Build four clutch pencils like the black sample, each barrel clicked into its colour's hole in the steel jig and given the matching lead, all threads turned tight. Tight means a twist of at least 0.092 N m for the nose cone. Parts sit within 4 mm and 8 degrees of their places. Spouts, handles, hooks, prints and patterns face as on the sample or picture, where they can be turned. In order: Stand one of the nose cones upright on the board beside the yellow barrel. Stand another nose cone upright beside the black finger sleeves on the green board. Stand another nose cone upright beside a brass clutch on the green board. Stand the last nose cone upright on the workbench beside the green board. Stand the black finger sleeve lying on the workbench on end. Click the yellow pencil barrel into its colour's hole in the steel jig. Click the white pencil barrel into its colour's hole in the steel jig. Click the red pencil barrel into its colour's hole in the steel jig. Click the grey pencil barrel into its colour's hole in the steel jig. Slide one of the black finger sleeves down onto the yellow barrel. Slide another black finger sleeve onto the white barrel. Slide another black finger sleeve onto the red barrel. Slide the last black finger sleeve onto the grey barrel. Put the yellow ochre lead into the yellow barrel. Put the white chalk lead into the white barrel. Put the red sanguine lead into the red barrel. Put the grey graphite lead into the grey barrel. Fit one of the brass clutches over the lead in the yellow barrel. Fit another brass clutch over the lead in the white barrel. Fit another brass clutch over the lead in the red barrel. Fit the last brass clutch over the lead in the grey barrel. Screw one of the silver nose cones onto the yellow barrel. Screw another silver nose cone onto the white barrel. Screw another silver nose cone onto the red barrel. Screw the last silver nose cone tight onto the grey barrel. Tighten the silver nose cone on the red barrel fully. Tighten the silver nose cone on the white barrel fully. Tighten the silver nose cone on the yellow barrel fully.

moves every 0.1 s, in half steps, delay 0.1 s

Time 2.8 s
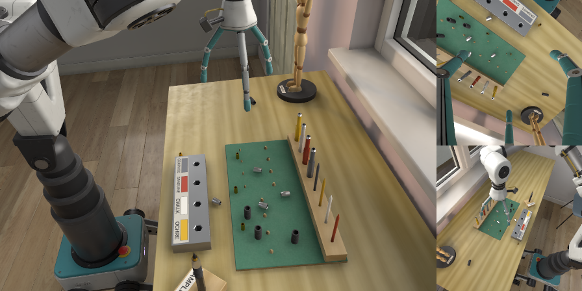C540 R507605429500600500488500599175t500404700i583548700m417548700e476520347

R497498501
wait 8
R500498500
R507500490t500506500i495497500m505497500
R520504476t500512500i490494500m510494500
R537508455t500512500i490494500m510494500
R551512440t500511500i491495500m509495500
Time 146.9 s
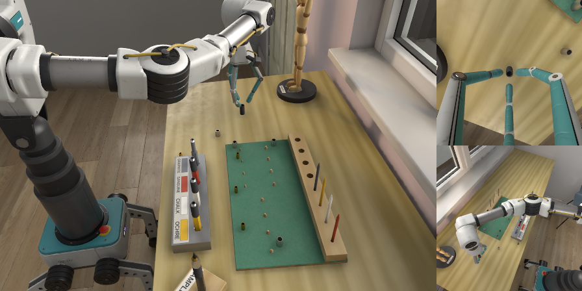C540 R510655487500600500400500493030t500479699i518511699m481511700e467583408

R498530499t500507500i496497500m505497500
R499542497t500504500
R501542498t500504500i496498500m505497500
R501528498t500504500i496498500m504498500
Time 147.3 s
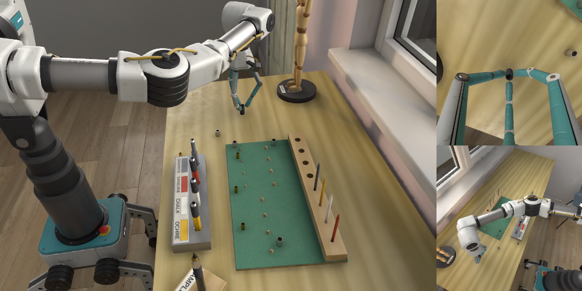C540 R510661487500600500400500493019t500484699i514508699m486508700e466586408

Rt500501500i498499499m502499499
R497504501t500505498i493496497m507496497
Rt500500501i499500500m501499500
R497500501t500505499i494497499m507496498
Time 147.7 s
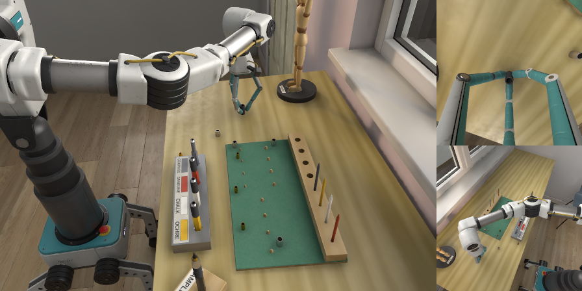C540 R510663487500600500400500493013t500486699i512507699m489506699e466587408

Rt500509497i489493496m512493496
Rt500512495i485491494m515492494
Rm515492494
hold
Rt500510497
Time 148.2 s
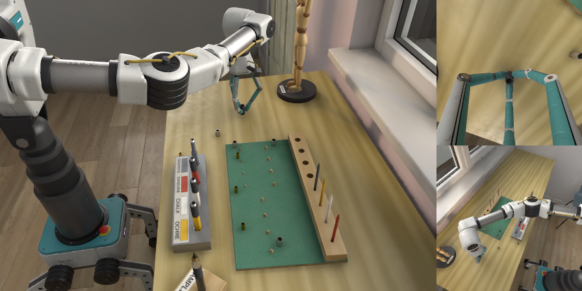C540 R510663487500600500400500493010t500489698i511506699m490506699e466587408

hold
hold
hold
hold
R494484495
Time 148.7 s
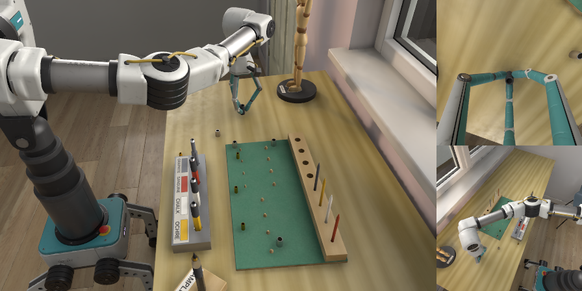C540 R510663487500600500400500493010t500488698i511506699m490506699e466587408

R489470486
R476454462
R462446440
R449442416
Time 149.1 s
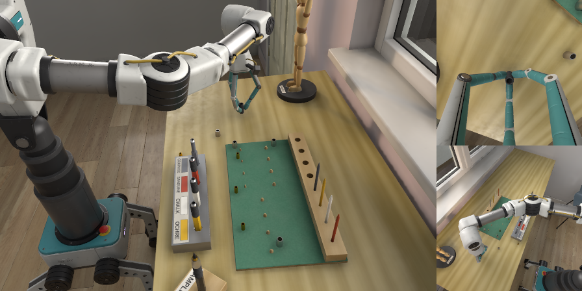C540 R508658483500600500400500493010t500488698i511506699m491506699e467585401

R442442404
R437444395
R436446392
R434448391
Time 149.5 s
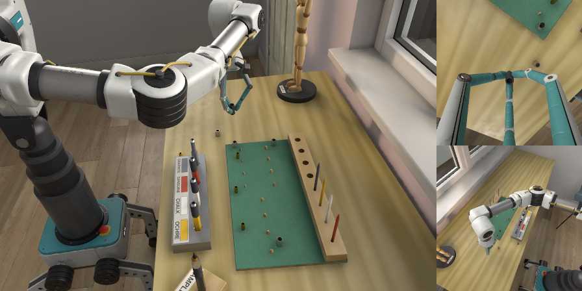C540 R499649467501600501400501493010t500488698i511506699m491506699e466583381

R434450391
R433450390
R433450390
R433450390
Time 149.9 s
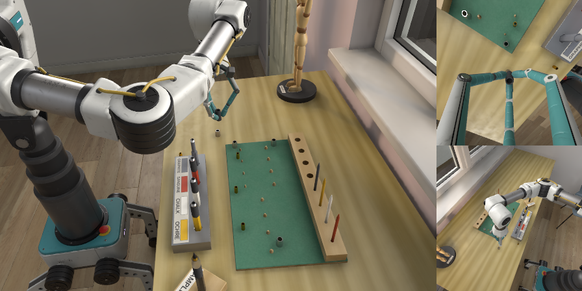C540 R489641449501600501400501493010t500488698i511506699m491506699e461581362

R434452393
R437454399t500509497i485492494
R444458409
R455468428
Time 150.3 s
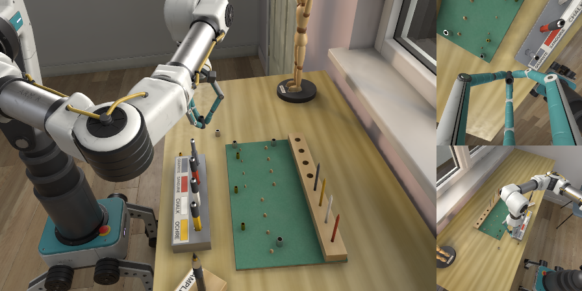C540 R478633431501600501400501493010t500488698i511506699m491506699e453578345

R466476446
R480484468
hold
hold
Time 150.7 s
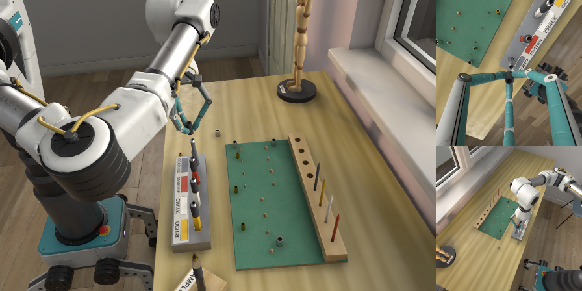C540 R473630422500600501400501493010t500488698i511506699m490506699e448576339

hold
hold
R502500496
R506502492
R508506488
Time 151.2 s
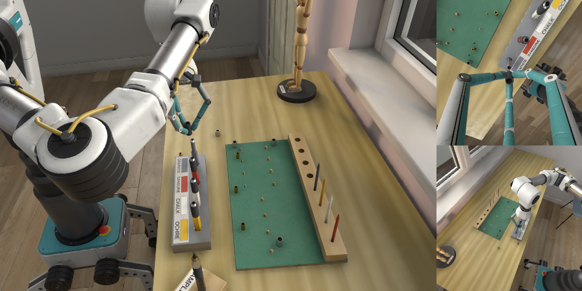C540 R473630421500600500400500493010t500488698i511506699m490506699e448576338

R507508490
R503510493
R502512496
R498516499
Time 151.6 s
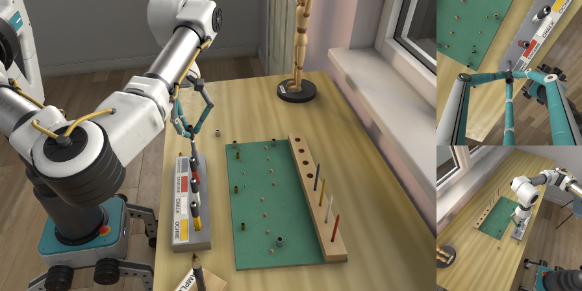C540 R475631420500600500400500493010t500488698i511506699m490506699e447577337

R497516501
R497512501
hold
hold
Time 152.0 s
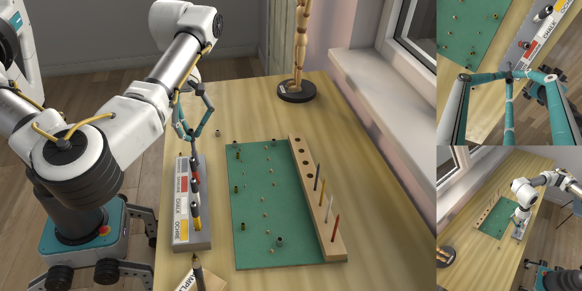C540 R475634419500600500400500493010t500488698i510506699m490506699e447578337

hold
hold
Rt500515495i478488490m523488489
Rt500518494i474486488m527485487
R498502504t500518493i474485487
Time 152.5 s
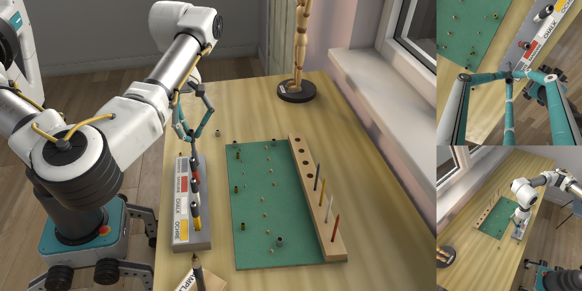C540 R475634419500600500400500493010t500489698i510506698m491505698e447578337

hold
hold
R497502501
R497504501
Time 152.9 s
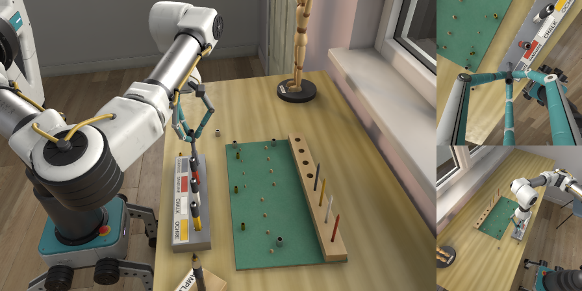C540 R475634419500600500400500493009t500489698i510506698m491505698e447578337

R497508501
R497512501
R499514502
hold
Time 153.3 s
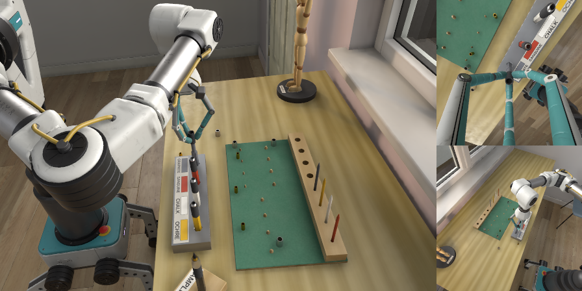C540 R475636419500600500400500493009t500489698i510506698m491505698e446579337

hold
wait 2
Rt500520492i471483485m530484484
R496502503t500522491i469482484m532482483
Rt500523491i468482483m533482482
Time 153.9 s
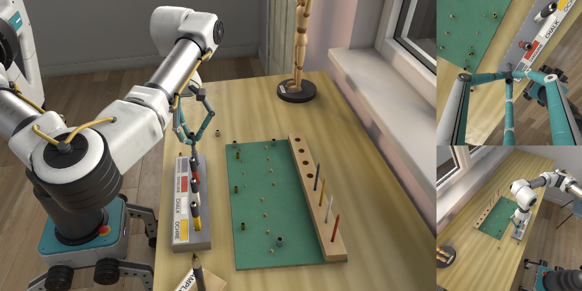C540 R475637419500600500400500493009t500489698i510506698m491506698e446579337

R497502501
R497506501
R497510501
R497516501e495500496
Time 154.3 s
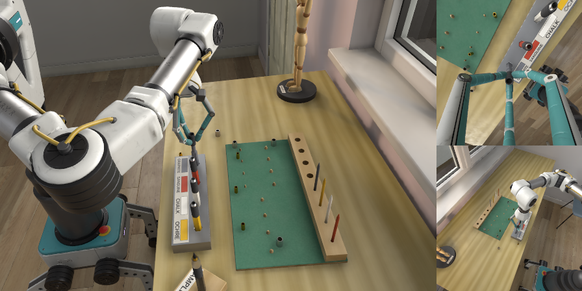C540 R475637419500600500400500493009t500489698i510506698m491506698e446580337

R499522502
R499528502
R499530502
R497532501
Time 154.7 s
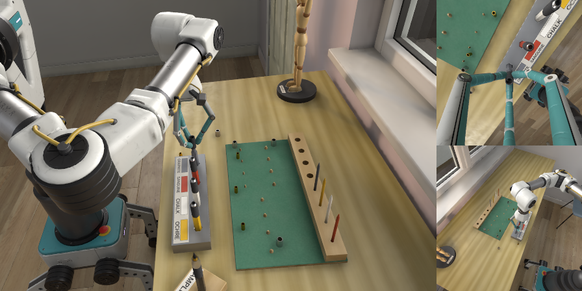C540 R475641419500600500400500493009t500489698i510506698m491506698e446580336

R497530501
R497522501
hold
hold
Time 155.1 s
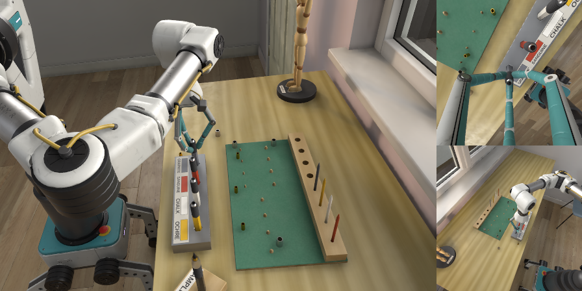C540 R474644420500600501400500493009t500489698i510506698m491505698e445581336

R499510502t500517494i475486489m524486489
R499506502t500506498i491495497m509495497
R499500502t500499500i501500500m500500501
R499494502t500499500i501501500m499501500
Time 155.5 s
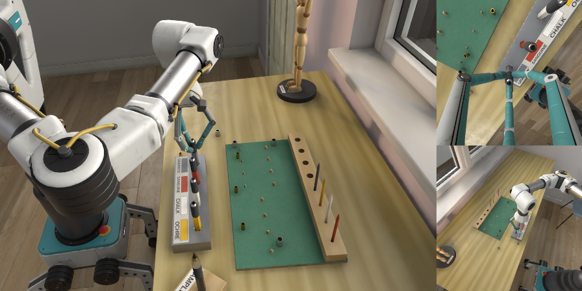C540 R475644420500600500400500493011t500488698i511506698m490506698e445581336

R497478501t500498500i501501500m499501500
R500458500t500498500i501501500m499501499
R506428496t500495500i504502500m496502500
R519410489t500495501i504502501m494503501
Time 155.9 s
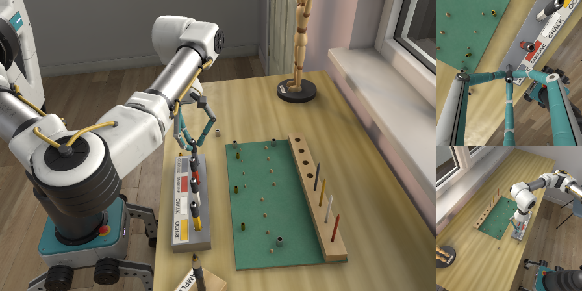C540 R475638419500600500400500493017t500485698i513508698m487508699e446579336

R550412475498502499500t500496501i504502501m494503501
R580430458t500498501m498501501
R604456443499504502500t500503499i495497499m506496498
R617476436500504500500t500501500i499500500m502499500
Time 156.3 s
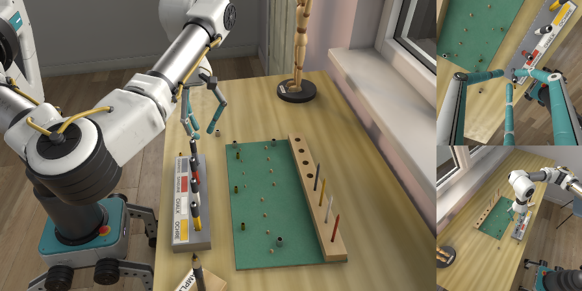C540 R486626413500600500400500494024t500481699i516509699m484509699e447574336

R620492433500504500500t500505498i495497498m505497498
R620500433499504497500t500499501i502501501m497501501
R620508433499504497500i502501501m498501501
R620512433499504497500
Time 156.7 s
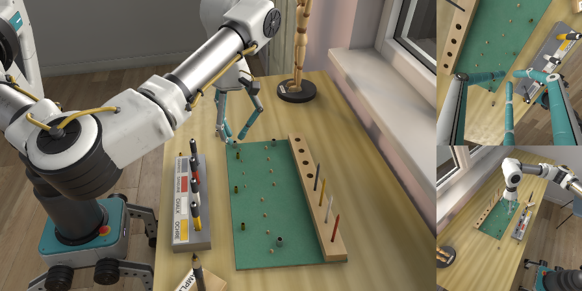C540 R506626402499600500400499496021t500482699i514509699m485508699e448573338

R621514431499504497500
R620516433499504497500
R620516433499504497500
R620516435499504497500
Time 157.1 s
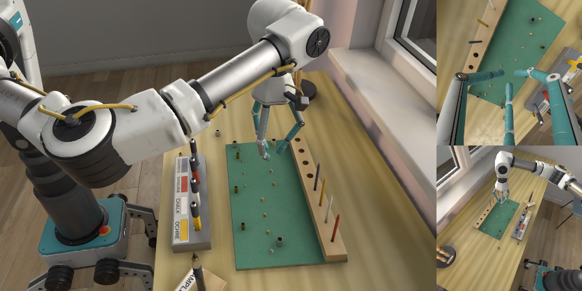C540 R527629391499600501400499499023t500482700i515509699m484509700e453572344

R614516437499504497500
R603514443497504496500
R581512455
R559506468497502496500
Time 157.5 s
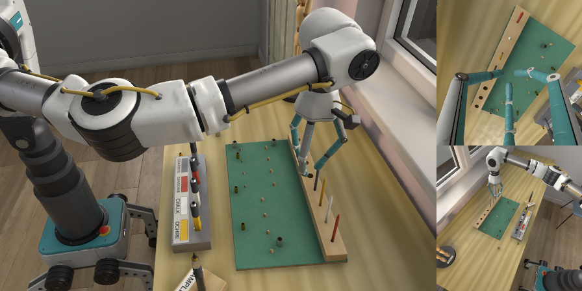C540 R545632381499600501400499501023t500482700i515509699m484509700e459569355

R535502483
hold
R504498497
hold
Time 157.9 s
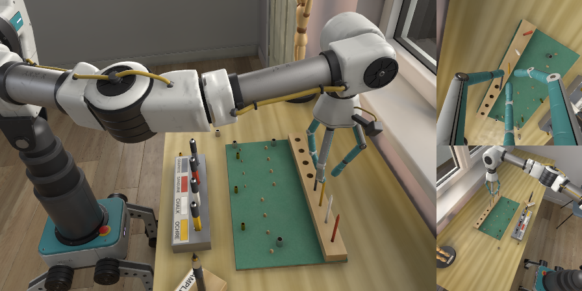C540 R550632378500600500400500501023t500482700i515509699m484509700e462567360

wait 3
R496496503
R494494504
hold
hold
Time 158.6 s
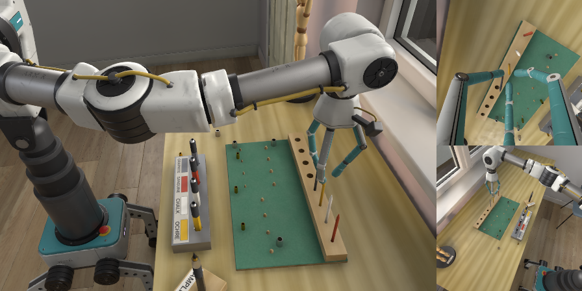C540 R550632378500600500400500501023t500482700i515509699m484509700e461568360

hold
hold
R497516501t500505500i496498500m505497500
R497534501
R498546499t500505500i496497500
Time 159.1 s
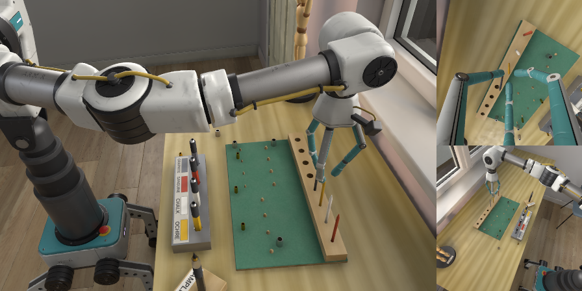C540 R549633378500600500400500501019t500484700i514508699m487508700e461569360

R498546499t500505500i496497500m505497500
R497532501t500505500i496497500m505498500
Rt500505500i496498500m505497500
Rt500505500i496498500m505497500
